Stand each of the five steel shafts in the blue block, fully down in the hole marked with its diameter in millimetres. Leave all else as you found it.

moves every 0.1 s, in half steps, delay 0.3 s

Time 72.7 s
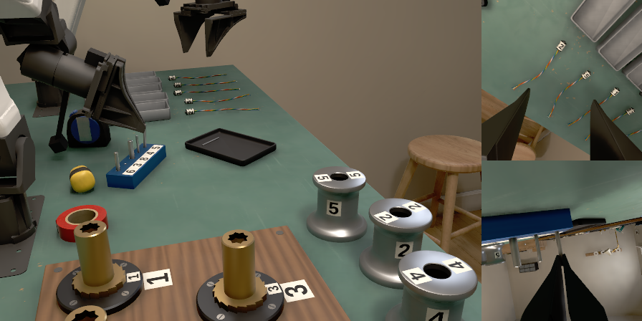C523 R454568446587547513491489599005 L475551513500600499433501574075

R483512502
R485510501496500506509
R487512497497500504509
R490514494496500502509
hold
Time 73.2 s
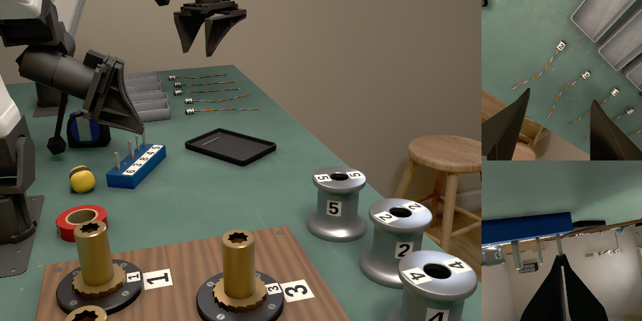C523 R453569446587548513491490599005 L475551513500600499433501574075

hold
hold
hold
R493518495495500509500
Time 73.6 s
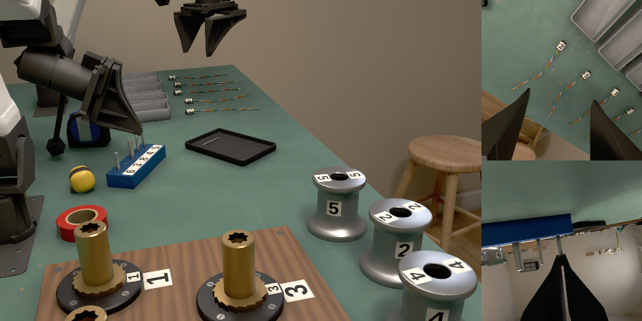C523 R452569446587547512492489599005 L475551513500600499433501574075

R494522496497500513500
R494528496496500515500
R492532497495500516500
R491528495495500513509
R491522495495500509509
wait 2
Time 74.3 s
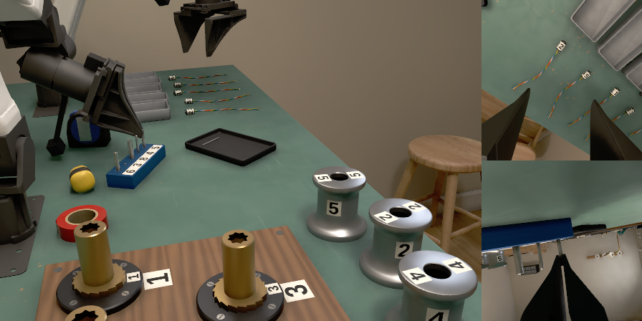C523 R453571446586550512493490599005 L475551513500600499433501574075

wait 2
R491522495496500511510
hold
R493518495
hold
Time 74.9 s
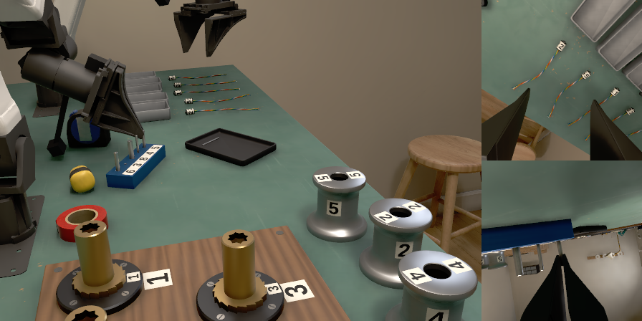C523 R453571446586550512493490599005 L475551513500600499433501574075

R499498498496498506500
R502470504495494512500
R507448510494488519500
R512436516492482524500
